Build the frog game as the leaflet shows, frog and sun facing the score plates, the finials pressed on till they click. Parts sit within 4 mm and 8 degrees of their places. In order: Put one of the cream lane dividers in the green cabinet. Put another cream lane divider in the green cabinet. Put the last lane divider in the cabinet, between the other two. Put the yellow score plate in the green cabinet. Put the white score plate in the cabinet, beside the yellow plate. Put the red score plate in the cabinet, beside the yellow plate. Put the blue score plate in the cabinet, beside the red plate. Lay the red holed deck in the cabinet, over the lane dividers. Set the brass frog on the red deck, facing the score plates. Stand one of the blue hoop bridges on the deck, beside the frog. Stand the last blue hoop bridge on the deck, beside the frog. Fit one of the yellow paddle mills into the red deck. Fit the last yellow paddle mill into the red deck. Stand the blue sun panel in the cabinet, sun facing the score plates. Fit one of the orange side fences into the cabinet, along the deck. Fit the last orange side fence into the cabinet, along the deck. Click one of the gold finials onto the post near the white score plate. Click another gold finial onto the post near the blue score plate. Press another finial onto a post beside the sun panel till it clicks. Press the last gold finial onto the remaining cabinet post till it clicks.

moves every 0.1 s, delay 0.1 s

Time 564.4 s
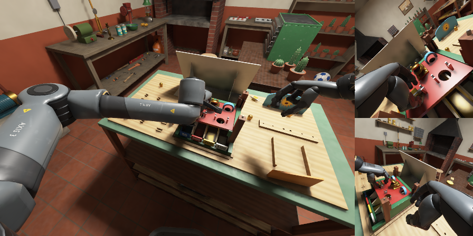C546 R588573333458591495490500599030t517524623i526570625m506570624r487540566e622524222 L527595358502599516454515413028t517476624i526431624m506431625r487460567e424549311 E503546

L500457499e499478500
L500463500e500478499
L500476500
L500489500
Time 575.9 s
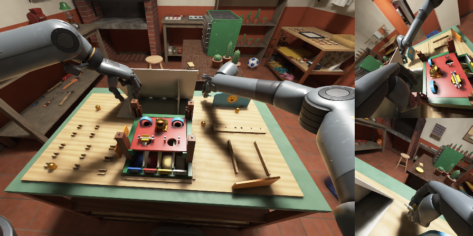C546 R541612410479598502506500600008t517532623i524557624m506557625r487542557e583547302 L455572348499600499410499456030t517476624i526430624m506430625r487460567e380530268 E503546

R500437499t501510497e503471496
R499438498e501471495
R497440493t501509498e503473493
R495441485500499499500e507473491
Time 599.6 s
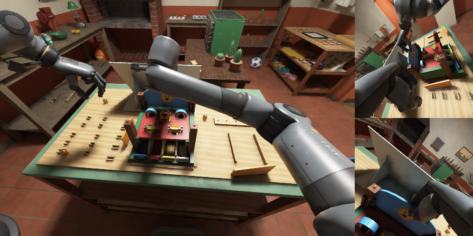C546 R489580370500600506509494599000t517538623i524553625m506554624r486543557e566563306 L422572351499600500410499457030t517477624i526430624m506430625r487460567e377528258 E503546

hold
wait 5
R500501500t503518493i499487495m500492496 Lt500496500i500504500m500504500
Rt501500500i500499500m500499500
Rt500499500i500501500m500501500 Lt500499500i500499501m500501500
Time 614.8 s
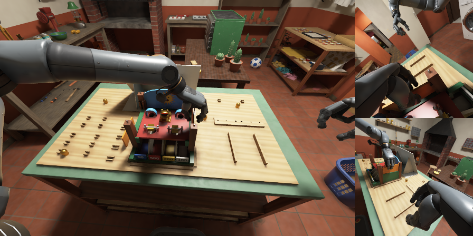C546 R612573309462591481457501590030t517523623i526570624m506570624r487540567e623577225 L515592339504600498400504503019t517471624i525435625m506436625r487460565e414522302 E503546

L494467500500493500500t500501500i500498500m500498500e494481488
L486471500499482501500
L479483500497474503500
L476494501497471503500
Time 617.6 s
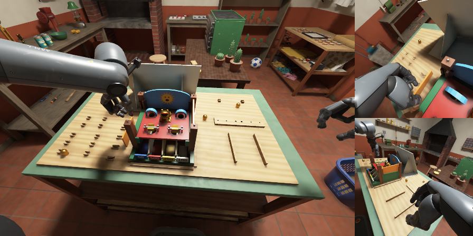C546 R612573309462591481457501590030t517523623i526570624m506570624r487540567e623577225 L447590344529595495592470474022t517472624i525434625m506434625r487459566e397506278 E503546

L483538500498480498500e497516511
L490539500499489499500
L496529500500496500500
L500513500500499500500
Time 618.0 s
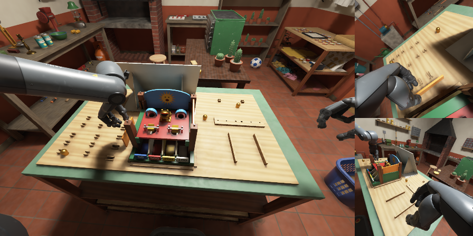C546 R612573309463591481457501590030t517523623i526570624m506570624r487540567e623577225 L441606344532595500595468498022t517472624i525434625m506434625r487459566e397511283 E503546

hold
hold
hold
hold
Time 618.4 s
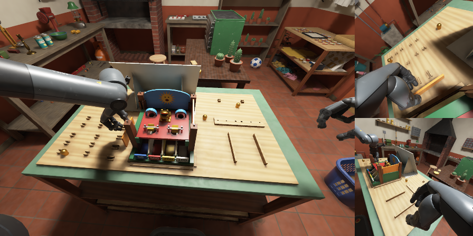C546 R612573309462591481457501590030t517523623i526570624m506570624r487540567e623577225 L441608344532595500595468498022t517472624i525434625m506434625r487459566e397512283 E503546

hold
hold
L500508500500500501500
L499516500
L499519500499500501500
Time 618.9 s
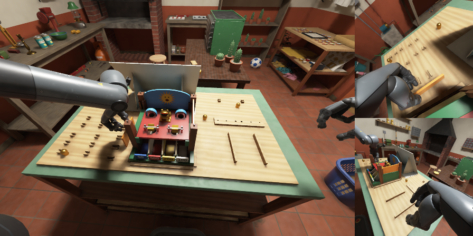C546 R612573309462591481457501590030t517523623i526570624m506570624r487540567e623577225 L441611344531595500595469498022t517472624i525434625m506434625r487459566e397513285 E503546

L500516501e499512507
L500510500e497511504
Lt500496500i500504500m500503500
L499500500t500494500i499506500m500505500
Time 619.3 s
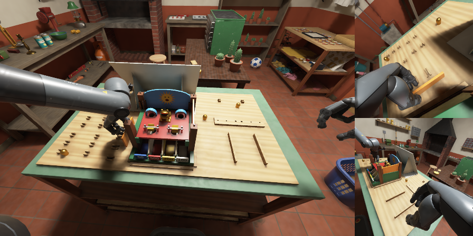C546 R612573309462591481457501590030t517523623i526570624m506570624r487540567e623577225 L441616344531595499595469499022t517472624i525434625m506434625r487459566e397516287 E503546

L498500500t500494500i499506500m500505500
L497500500t500494500i499507500m500505500
L497500500t500495500i499507500m500505500
L497500500t500495500i499507500m500505500
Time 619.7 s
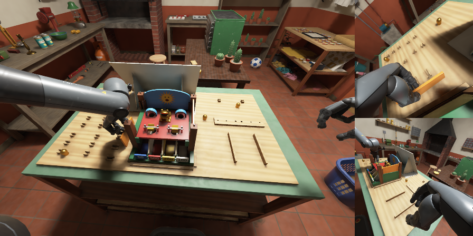C546 R612573309462591481457501590030t517523623i526570624m506570624r487540567e623577225 L440616345531595499595469498006t517464624i524443625m506441625r487459566e396516286 E503546

L497499499i500503500m500506500
Lt500499499i500501499m500506500
L500500500t500493498i499507498m500503499
Lt502482494i499512496m500506496r500500498
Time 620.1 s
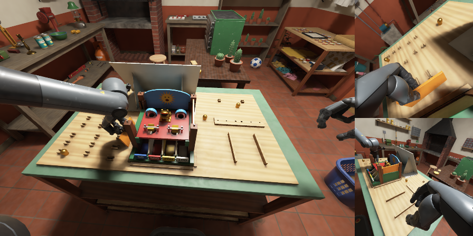C546 R612573309462591481457501590030t517523623i526570624m506570624r487540567e623577225 L439616344531595499595469498003t517464624i524445625m506446626r487459566e396516286 E503546

L500499500t503472488i499516493m500510493r500500497
L500491500500500503500t504469486i499517493m500512493
L500482500500500506500m500512493r500500497
L501478500500500507500r500500497
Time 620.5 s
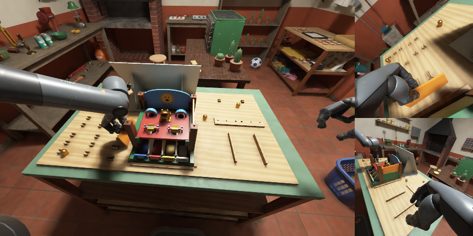C546 R612573309462591481457501590030t517523623i526570624m506570624r487540567e623577225 L439612344527596499596473499000t516462624i524446626m506445624r487459563e397515286 E503546

L501478500500500507500t505471487i499518492
L500479500500500507500r500500497
L500481500500500506500
L500488500500500504500
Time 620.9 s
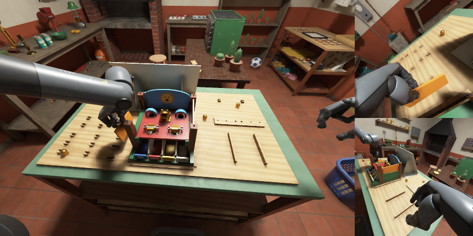C546 R612573309462591481457501590030t517523623i526570624m506570624r487540567e623577225 L439603345517599499599483499000t516462624i524446625m506445624r487459559e399511286 E503546

Lr500499498
hold
L500500500
L500497500r500499499
L500484500e500493494
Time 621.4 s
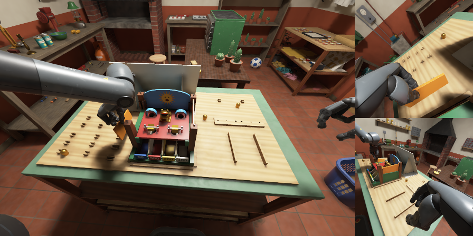C546 R612573309462591481457501590030t517523623i526570624m506570624r487540567e623577225 L439602345515599499599485499000t516462624i524446625m506445624r487458558e399511286 E503546

L500468500e498488489
L500452499e496487485
L500443499500501500500e496487483
L500441500500503500500e498487483
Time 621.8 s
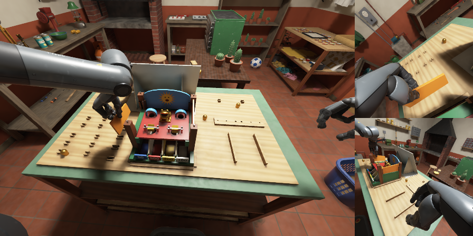C546 R612573309462591481457501590030t517523623i526570624m506570624r487540567e622577225 L439586345516599500599484498000t516462624i524446625m506445624r486457557e398506279 E503546

L501443501500506501500
L503455502501515501500
L505471503502524501500
L505483504502528501500
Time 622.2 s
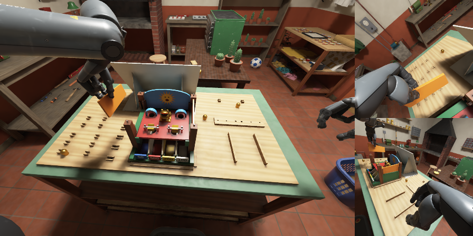C546 R612573309462591481457501590030t517523623i526570624m506570624r487540567e622577225 L440564345515599498597485482000t516462624i524446625m506445624r486457557e395503273 E503546

L505491504502528500500t506470486
L506495504503529500500
L506497504503529500500e488507487
L506498503503529501500e489507487
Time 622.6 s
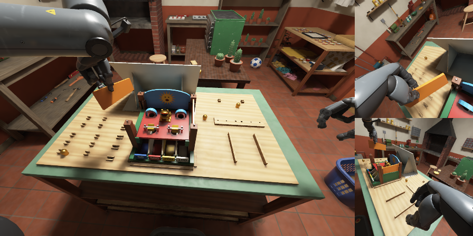C546 R612573309462591481457501590030t517523623i526570624m506570624r487540567e623577225 L442561347513599496583487447000t516462624i524446625m506445624r486457557e392505270 E503546

L506499503503529500500e489509488
L506500503502528500500
L506500503502528500500
L506500503502529500500
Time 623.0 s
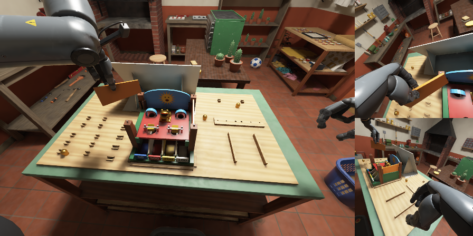C546 R612573309462591481457501590030t517523623i526570624m506570624r487540567e623577225 L445561348510599494549490413000t516462624i524446625m506445624r486457557e386510264 E503546

L506499503502529499500
L506500503502528499500
L506500503503529499500
L505500504502529499500
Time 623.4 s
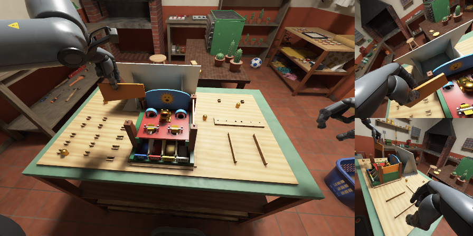C546 R612573309462591481457501590030t517523623i526570624m506570624r487540567e623577225 L448561350508599493507492401000t516462624i524446625m506445624r486457557e383514260 E503546

L505500504502529498500
L506499503502529498500
L506499503501528499500
L506500503501529499500e505494507
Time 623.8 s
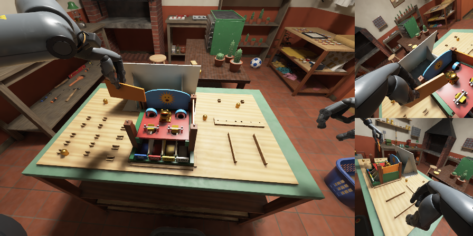C546 R612573309462591481457501590030t517523623i526570624m506570624r487540567e623577225 L450560351507599492464495407000t516462624i524446625m506445624r486457557e383515261 E503546

L506500504501529498500
L506499504501529498500
L506500503501529498500t507471487
L506500503501529498500
